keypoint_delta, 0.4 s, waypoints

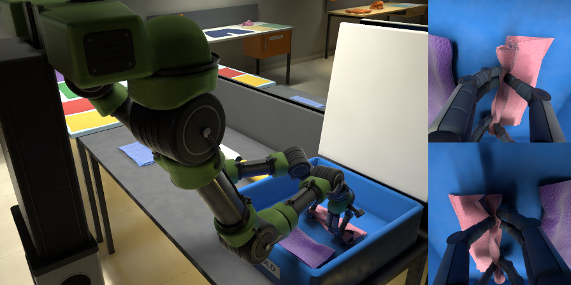R 366 793 1000, 4 100 3, -82 5 -57, 1, tips 0 -14 143, 12 4 146, -12 3 146. L 299 794 1113, 4 100 3, 82 -5 57, 2, tips 0 14 145, 12 -4 147, -12 -5 146. Base. Camera 1644, -2 42 91, 100 4 0

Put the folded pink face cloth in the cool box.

R506497505522504514448498463t500481503i500530499m500530499 L506499505520503513448497463t500519501i500471499m500471500 B500500500
